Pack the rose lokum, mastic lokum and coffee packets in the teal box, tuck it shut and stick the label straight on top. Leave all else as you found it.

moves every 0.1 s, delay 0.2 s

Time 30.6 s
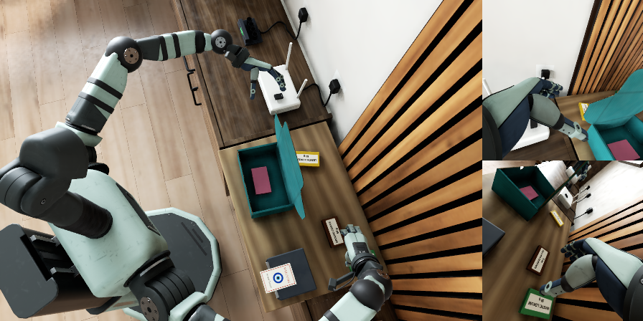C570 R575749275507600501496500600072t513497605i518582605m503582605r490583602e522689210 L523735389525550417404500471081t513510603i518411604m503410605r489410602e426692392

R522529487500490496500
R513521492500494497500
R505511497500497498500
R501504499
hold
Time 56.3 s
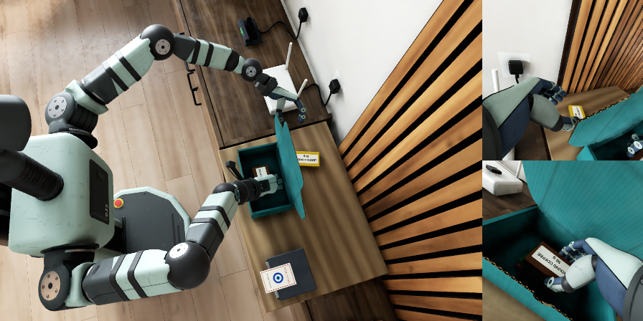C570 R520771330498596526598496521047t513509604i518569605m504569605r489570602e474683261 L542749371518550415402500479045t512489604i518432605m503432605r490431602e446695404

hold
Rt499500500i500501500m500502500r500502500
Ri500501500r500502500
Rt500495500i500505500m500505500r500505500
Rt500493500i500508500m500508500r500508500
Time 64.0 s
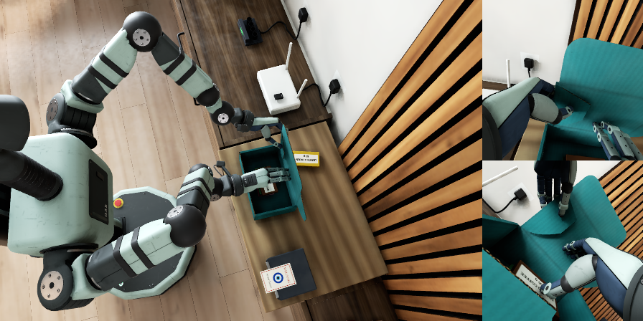C570 R526761331568572515570430516078t514498604i518589604m503590605r490590602e471692282 L532743350554550432421500438007t513469603i517451605m503448605r489442602e443672393

Lt501496499i500502499m500503499
Lt501492497i500504499m500504499
Lt501494498
Lt500496499
hold
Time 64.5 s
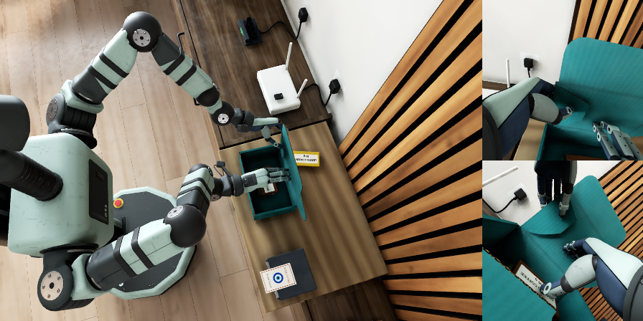C570 R526761331568571515570430516078t514498604i518589604m504590605r490590602e471692282 L532743350554550432421500438006t513468602i518451604m503448605r489441602e443672393

hold
Lt500499500i500502500
Lt500501501i500501500
Lt499502501
Rm500503500 Lt500503501i499500500
Lt500503500i500499500m500503499r501500500
hold
Lt500502500m500502499
Lt501500500m501503499r499500500
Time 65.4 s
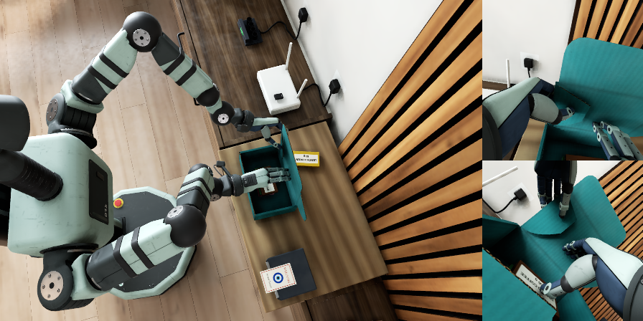C570 R526761331568571515570430516078t514498604i518589604m503590606r490590602e471692282 L532743350554550432421500438010t512471604i518450605m503448606r490441602e443672393

Lt501495499i500503500m501504499
Lt501492498i499504499
Lt501492498i499505499
Rm501503499 Lt501497499i500503499
Lt500501500i500501499r500501500
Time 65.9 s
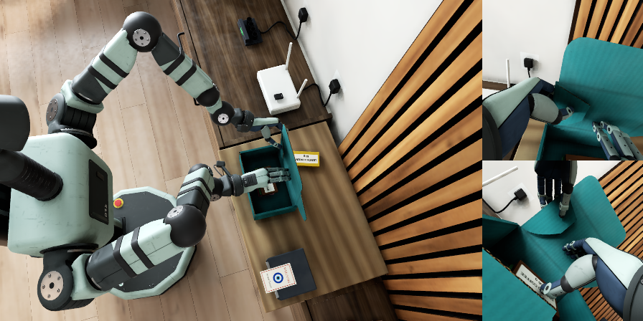C570 R526761331568571515570430516078t514498604i518589604m503590606r490590602e471692282 L532743350554550432421500438007t513468603i517451605m504447606r489441602e443672393

Lt500502501m500503499
Lt500503501i500499500
Lr500501500
Lm500502499
Lt501501500
Lt501501500
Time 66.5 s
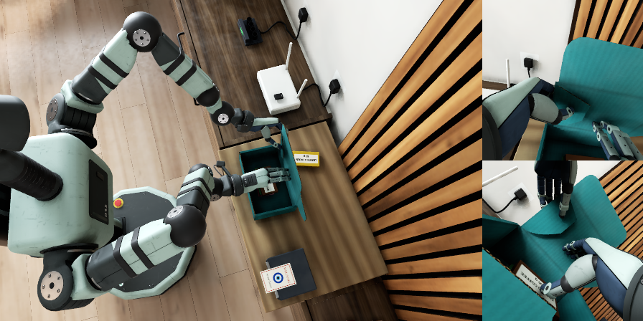C570 R526762331568572515570430516078t514499604i518589604m503590605r490590602e471692282 L532743350554550432421500438009t512471604i518451605m504448606r489441602e443672393

R499500499t499507502i499494501m500497500r500497500 Lm500501500
R498497498t499508501i499490501m500493500r500493500 Lt500499500r500501500
R496489495501500501500i500489500m500490500r500491500 Lt499500500i500499500m500499500r500499500
R493477491502500502500t499508500i500490500m500489500r500490500
R494467484504501504500t500501500i500490500m500489500r500490500 Lt500501500i500498500m500498500r500498500
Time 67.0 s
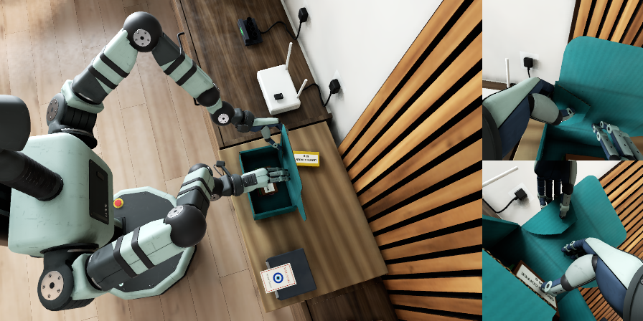C570 R526761331568572515570431516069t513503605i517582605m504587605r490586602e470692282 L532744350553550432421500438011t513472604i518450605m504447606r489442603e443672393

R500460474506501507500t500501500i500494500m500489500r500489500 Lt500502500i500498500r500498500
R506459467508500509500i500496500m500495500r500495500 L498499500500501500500t500505500i500495500m500495500r500495500
R510461462510500511500t500502500i500498500m500496500r500495500e488458436 L497499502500504500500t501510500i500492500m500492499r500493500
R514464460511499512500t500500499m500499500e486469430 L495499506500508500500t501515500i500489500m500489499r500491500
R517466460512498512500t500511499i500493500m500496500e484481429 L493501509500513500500t501518499i500488500m500490499r500490500
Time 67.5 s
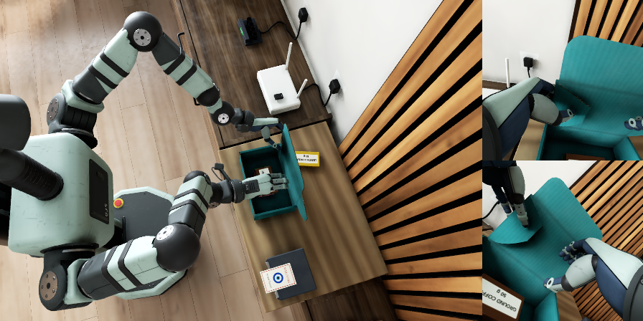C570 R526744321561576521576436509049t513508605i517570605m504571605r490571602e469674266 L532744350553550432421500439017t512474604i518447605m504444606r489438603e443672394

R520469461513497512500t500501500i500499500m500499500 L493503512500517500500t500514500i500488501m500491500r500490499
R522472463514496511500i500501500 L495505514500518500500t500510500i500488500m500491500r500489499
R527477467515494510500 L490502516501516499500t500508501i500489500m500490500r500489500
R532484471515493510500t500499500 L479494519505511497500t500509501i500489500m500489500r501492500
R537492476514492509500 L471486516509506494500t500509500i500490500m500489500r500491500
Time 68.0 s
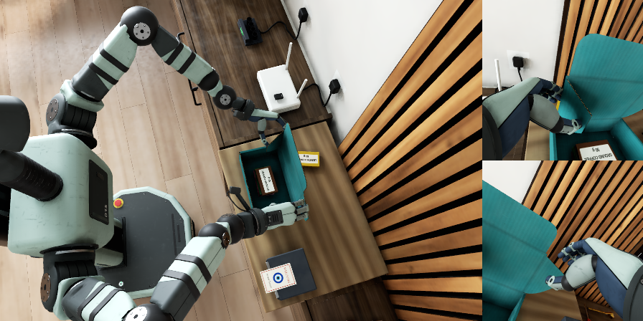C570 R536727300543581540589454500043t513512604i517566605m504568605r490568602e460665230 L529745355535550421408500460054t513495604i518429606m504428605r489423602e439676402

R541500482514492509500 L470483505512503491500t500509499i500492500m500489500r500494500
R542508489513492509500 L475484496514503490500i500493499
R538515494512491510500 L480485490515503490500t500504499
R529520499512491511500 L484486487515503490500
R518522502512491511500 L487486486515503490500
